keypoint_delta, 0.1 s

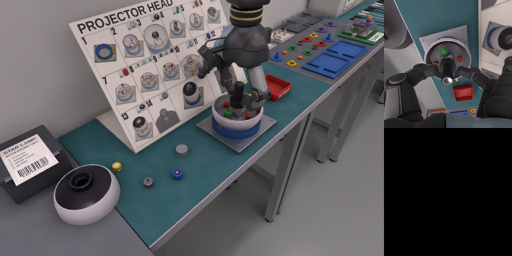R 95 354 506, 0 100 0, -46 0 89, 40, tips 0 -33 158, 30 124 157, 0 30 160, -30 124 157. Camera 439, -3 66 75, 100 4 0

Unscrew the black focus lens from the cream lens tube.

R500500500474500489526500511t500500499i500499500m500499500r500499500
